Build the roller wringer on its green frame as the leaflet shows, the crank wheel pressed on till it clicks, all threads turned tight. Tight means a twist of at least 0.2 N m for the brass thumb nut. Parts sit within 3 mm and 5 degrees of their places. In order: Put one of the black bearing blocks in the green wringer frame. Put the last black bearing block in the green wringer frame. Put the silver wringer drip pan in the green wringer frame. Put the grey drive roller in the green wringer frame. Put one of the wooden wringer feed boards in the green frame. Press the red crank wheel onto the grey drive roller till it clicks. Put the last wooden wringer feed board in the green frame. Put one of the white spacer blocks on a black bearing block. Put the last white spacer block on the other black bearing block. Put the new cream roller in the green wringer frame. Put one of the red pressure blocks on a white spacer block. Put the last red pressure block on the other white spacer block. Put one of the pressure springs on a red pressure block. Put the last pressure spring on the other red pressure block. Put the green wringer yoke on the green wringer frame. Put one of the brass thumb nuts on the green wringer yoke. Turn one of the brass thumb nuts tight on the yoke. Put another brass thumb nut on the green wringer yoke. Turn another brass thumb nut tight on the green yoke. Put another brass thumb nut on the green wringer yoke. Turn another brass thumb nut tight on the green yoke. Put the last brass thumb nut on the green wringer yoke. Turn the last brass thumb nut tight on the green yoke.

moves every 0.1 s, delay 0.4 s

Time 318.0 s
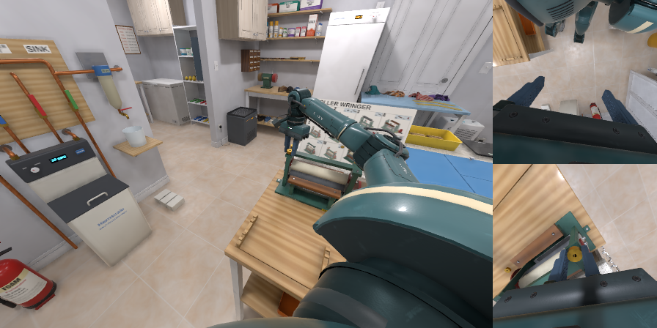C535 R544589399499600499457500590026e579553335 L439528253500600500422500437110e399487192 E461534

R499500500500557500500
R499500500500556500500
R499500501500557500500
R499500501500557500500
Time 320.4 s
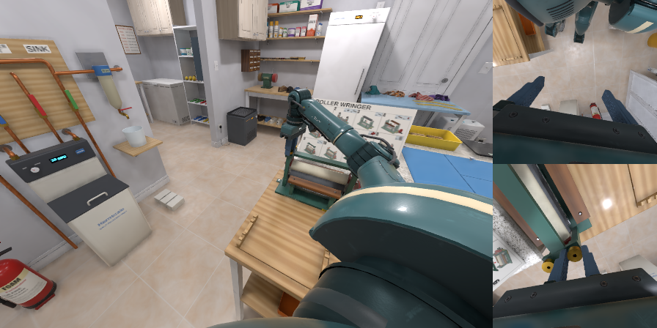C535 R544589399499600500429499430026e577558336 L439528253500600500422500437110e399487192 E461534

R500500500500498500500
R500500500500481500500
R500500500500460500500
R500500500500447500500
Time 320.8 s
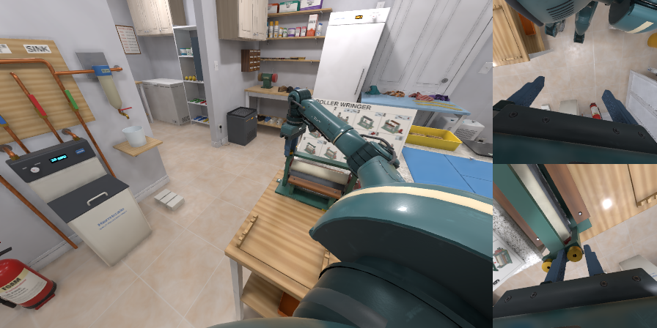C535 R544589399499600500429499430034e577558336 L439528253500600500422500437110e399487192 E461534

R500500500500443500500
R501500500500443500500
R500500500500443500500
R500500500500443500500
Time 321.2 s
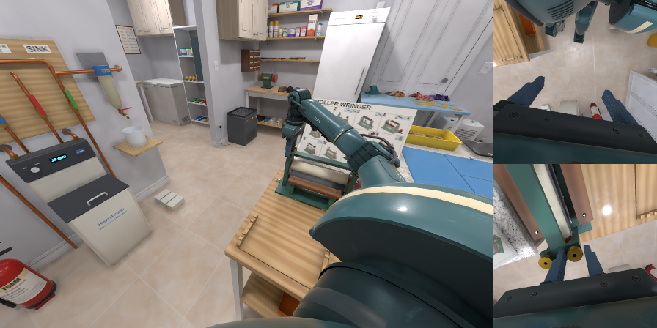C535 R544589399499600500460499408034e577557336 L439528253500600500422500437110e399487192 E461534

R500500500501443500500
R500500500501444500500
R500500500500443500500
R500500500500443500500
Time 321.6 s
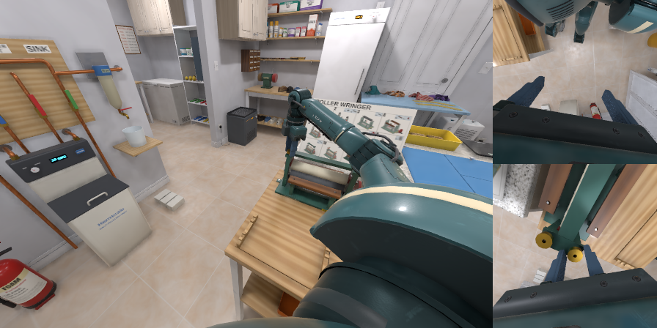C535 R544589399499600499541500409034e578556336 L439528253500600500422500437110e399487192 E461534

R500500500500444500500
R500500500500443500500
R500500500500443500500
R500500500500443500500
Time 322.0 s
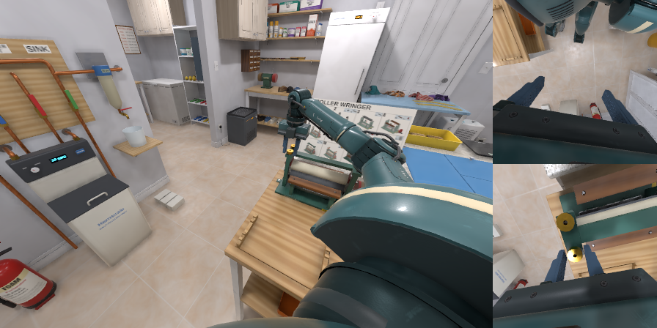C535 R544589399499600500595501468034e578554335 L439528253500600500422500437110e399487192 E461534

R500500500500443500500
R500500500500444500500
R500500500500444500500
R500500500500443500500
